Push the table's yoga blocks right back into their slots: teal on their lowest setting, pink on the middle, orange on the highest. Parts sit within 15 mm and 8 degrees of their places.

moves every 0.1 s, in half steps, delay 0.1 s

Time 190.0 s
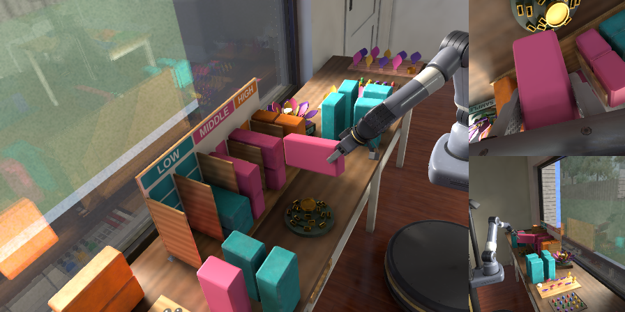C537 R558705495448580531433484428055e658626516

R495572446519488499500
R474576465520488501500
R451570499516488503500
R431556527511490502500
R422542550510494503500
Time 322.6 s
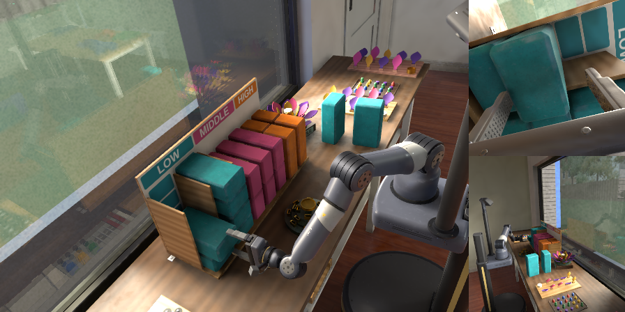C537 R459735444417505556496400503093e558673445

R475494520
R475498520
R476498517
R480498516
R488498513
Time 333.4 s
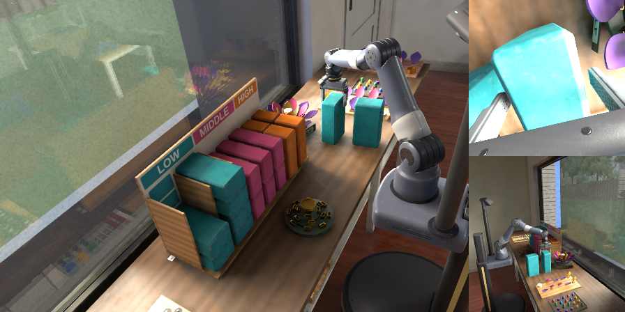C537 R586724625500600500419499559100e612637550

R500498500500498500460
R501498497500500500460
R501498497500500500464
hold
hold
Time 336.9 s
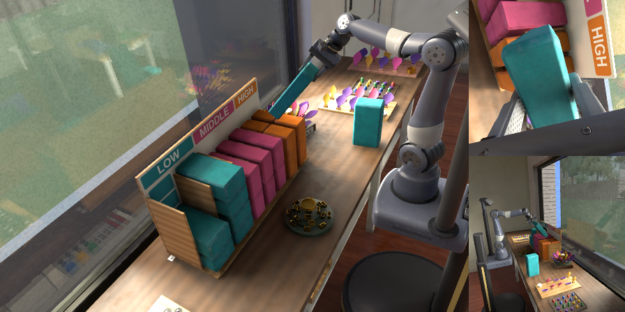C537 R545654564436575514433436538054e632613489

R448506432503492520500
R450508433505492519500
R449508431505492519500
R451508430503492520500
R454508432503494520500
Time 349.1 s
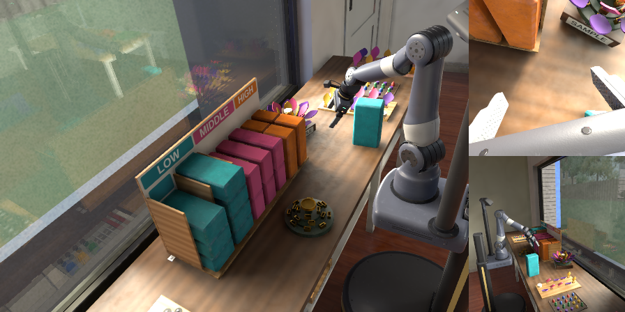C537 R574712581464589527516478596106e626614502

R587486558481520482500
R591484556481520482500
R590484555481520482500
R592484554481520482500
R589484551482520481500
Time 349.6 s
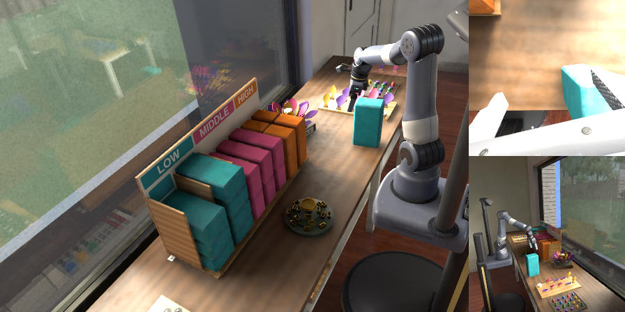C537 R602708597486598512534493594106e626617517

R585482548482518481500
R565486534486514486500
R544492522490510491500
R521496510
R505498502
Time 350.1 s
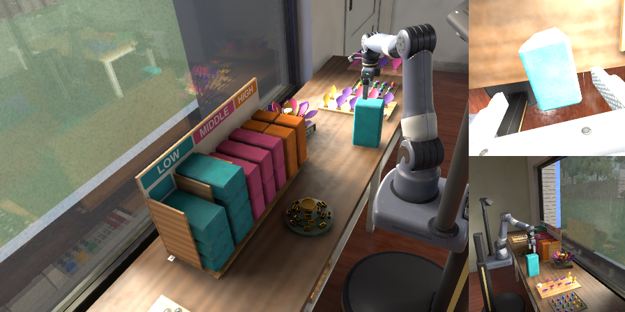C537 R619704607499600500546500589106e628620527

hold
R500500500
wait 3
R498500501
hold
hold
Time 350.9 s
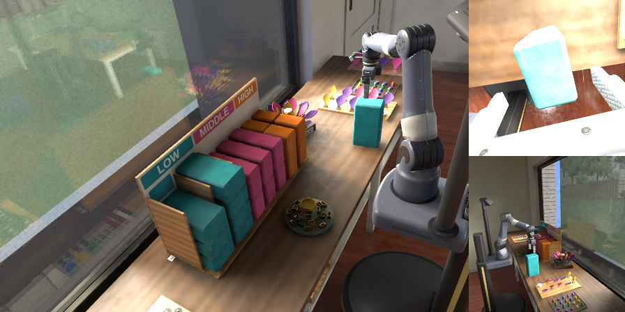C537 R620704607500600500546500589106e628620527

hold
R503518497
R504538494
R505552492
R505558492
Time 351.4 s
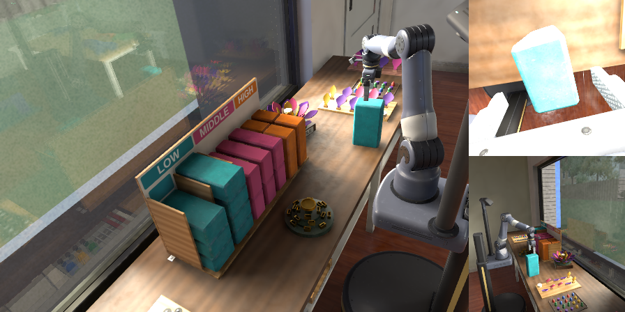C537 R620709607500600500546500589106e628621528

R504558494
R503552497499500498494
R503538497
R501522497
R500508500
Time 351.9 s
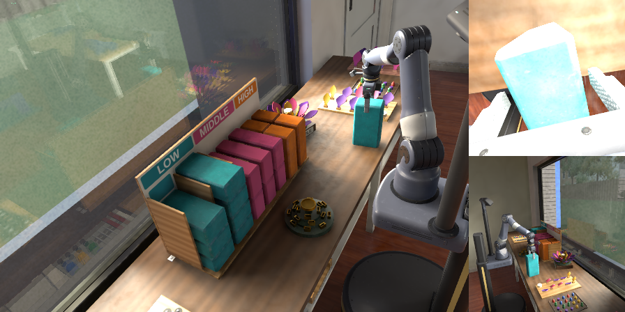C537 R622723606500600499546500589100e628623533

hold
hold
R499498498503500501460
R501498497503500501460
R501498497500500500460
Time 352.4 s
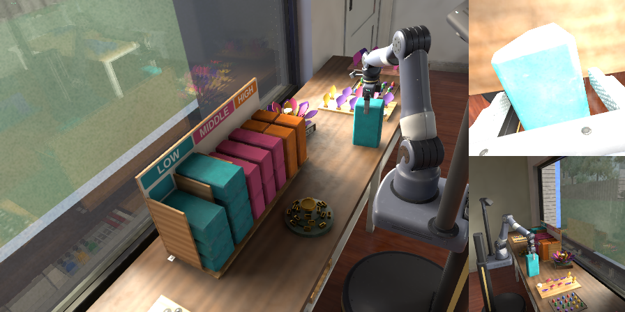C537 R621724606500600501546500589092e628623533

R500500500498500501465
hold
R499500498500500500500
hold
hold
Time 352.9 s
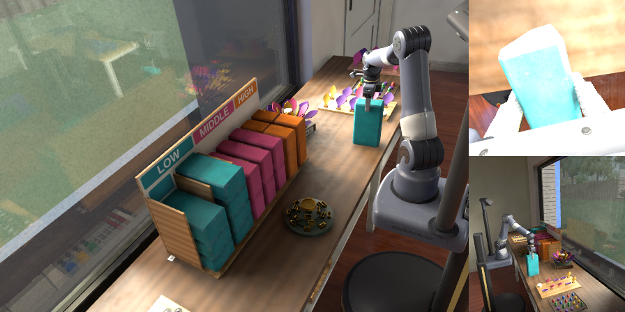C537 R622724606500600500546500589055e628623533

R499500498
R500488500
R499470498500500500497
R495444498503500501500
R488428496505498502500
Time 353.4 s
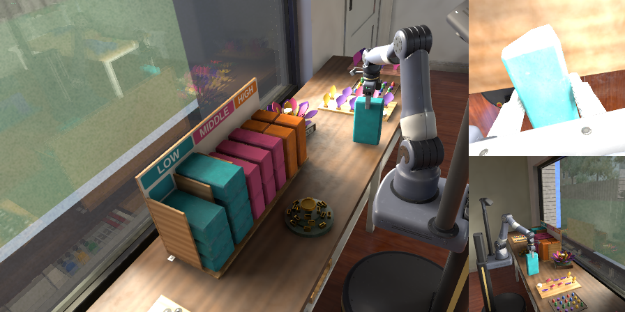C537 R621720606500600500546500589054e628622532

R475424494511494507500
R462428490517492511500
R453438487520492514500
R448444485523490515500
R447454483522490513500
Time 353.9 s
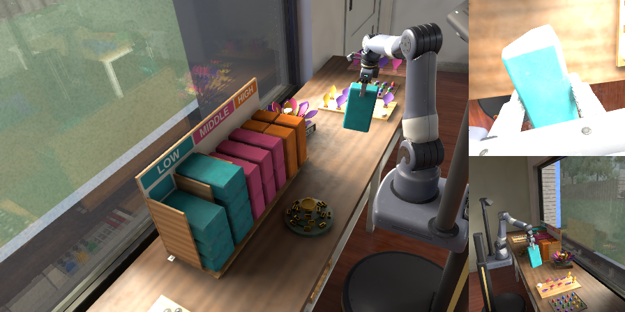C537 R610699603489598516540489591054e628616514

R447460483522490513500
R444464482523490515500
R444466482523488515500
R446468481523488515500
R446470479523490515500
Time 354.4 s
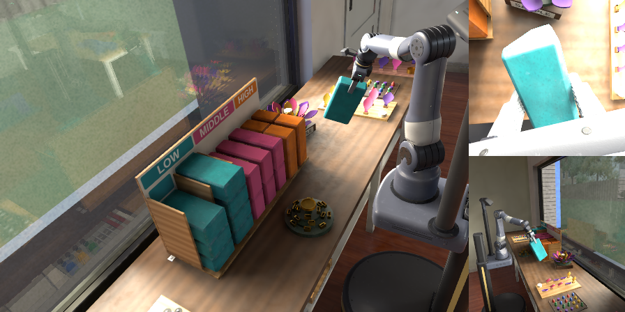C537 R595690598473590535532475591054e629613499

R447470477522490513500
R449472476522490513500
R446472475523490515500
R446472475523490515500
R447472472523490515500
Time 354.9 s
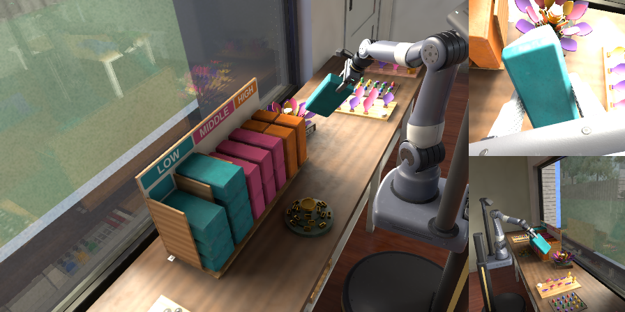C537 R580682591458576549529459587054e632613487

R447474470523488515500
R448474468523488515500
R449474465522490513500
R446474462522490513500
R444476458524488515500
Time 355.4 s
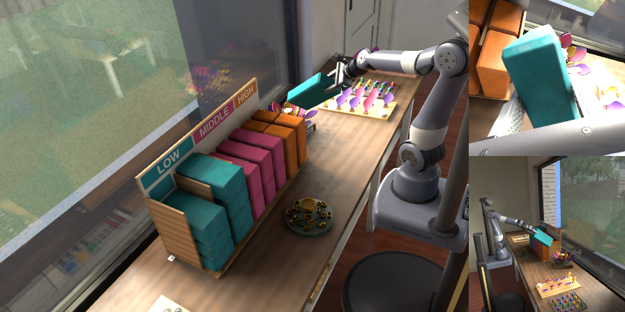C537 R567676583445560558527446580054e637614479

R446478456524488515500
R448480451522488513500
R443480444522488513500
R441480438524488513500
R444486433522488509500
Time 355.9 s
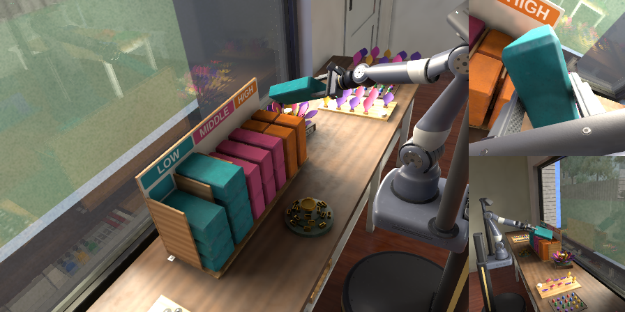C537 R550670568431536563526432568054e645615476

R448490432520488508500
R451492430517490506500
R457496428515492505500
R461498429514492503500
R463496428516492503500
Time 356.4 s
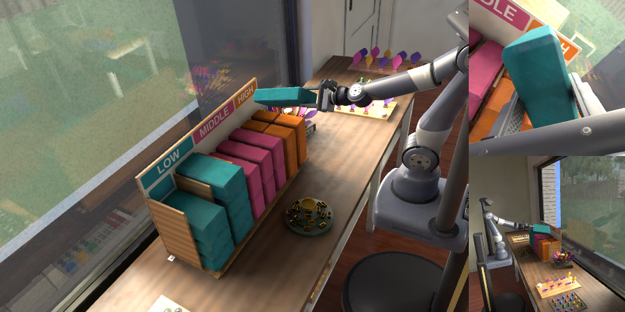C537 R537669548424522561525423558054e650615483

R465496428516492503500
R469498426513492502500
R471496426513492502500
R473496425513492500500
R474498422513494500500
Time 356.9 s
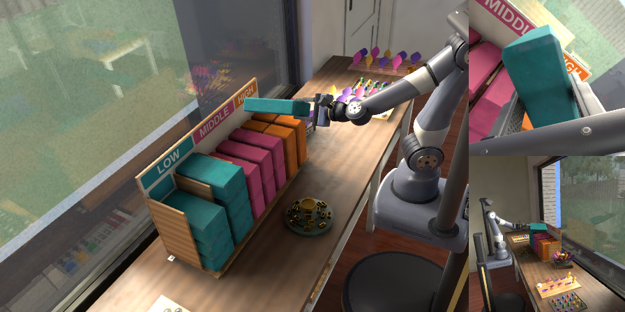C537 R530668530420514559522416550054e647614489

R476498422513494500500
R478500421512494498500
R479498420512494498500
R481498420510496498500
R483500419510496498500
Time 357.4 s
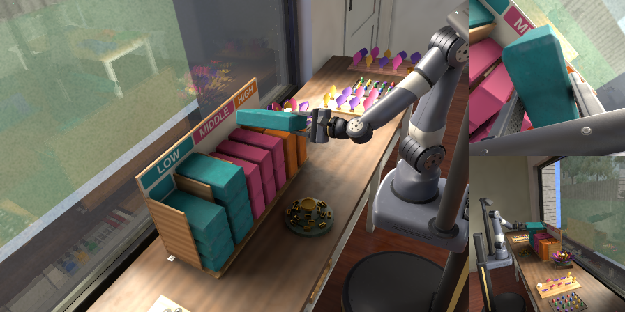C537 R524668507418509557518411541054e638613493

R486502420512496498500
R486500420512496498500
R486502422510496498500
R488504419510496498500
R490504419510496498500
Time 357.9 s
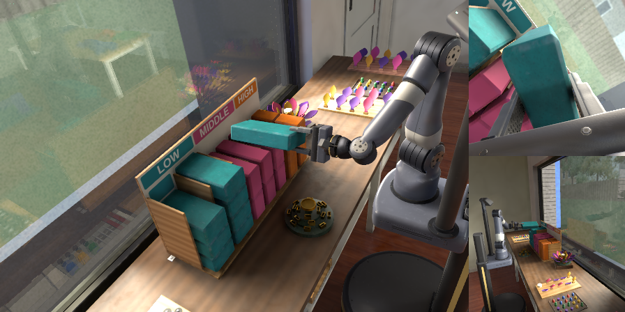C537 R520669484417506555515407532054e626613488

R490506419509498497500
R490506421511498496500
R491508422511498496500
R488512421509498497500
R486512422509498497500
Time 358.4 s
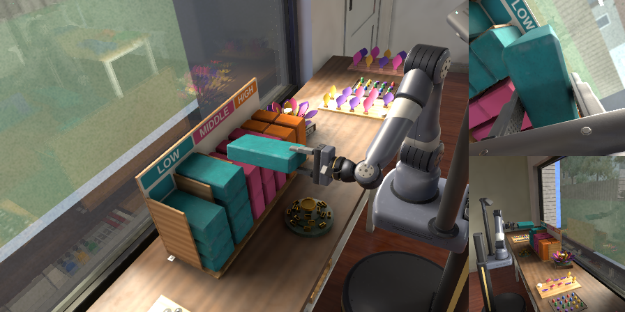C537 R516672459416504554510403523054e612616474

R486516420509498497500
R485520423509498497500
R480524428509498497500
R477528430509498495500
R472532434509500495500
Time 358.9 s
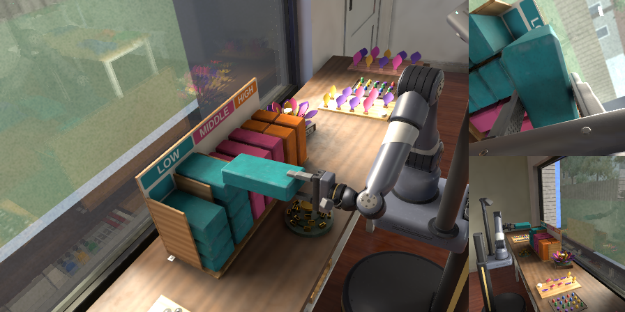C537 R512677440416503554506401515054e605622461

R465536438511500494500
R459542447510500492500
R454544455508500493500
R448546463506500494500
R448544474507502495500
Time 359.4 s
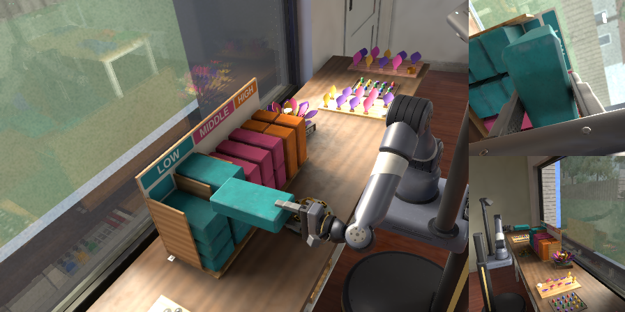C537 R499690423416505555498400506054e591637444

R457536486507502495500
R471524496
R487510500
hold
hold
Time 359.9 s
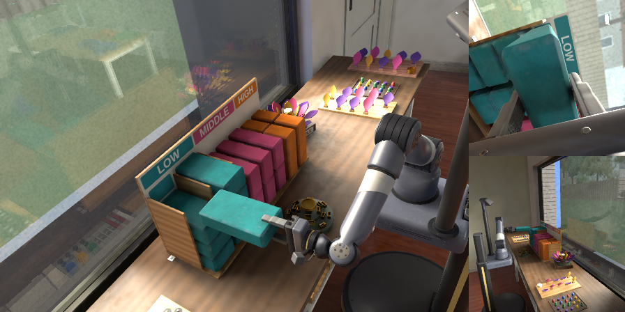C537 R492696421417505556496400503054e585643440

hold
hold
R503496503
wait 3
R493500509
R482502515
R473504520
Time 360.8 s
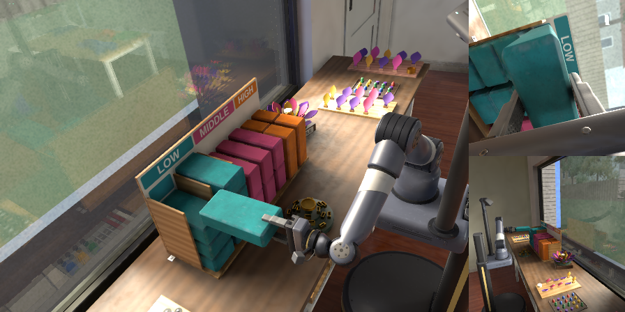C537 R492696421417505556496400503054e585643440

R468506522
R466506523
R467506525
R470506524
R468506524
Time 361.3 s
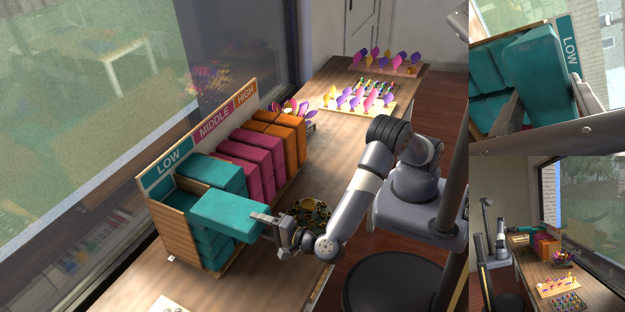C537 R482698428417505556496400503054e579646443

R462504529
R452504537
R441504543
R435506545
R432506548
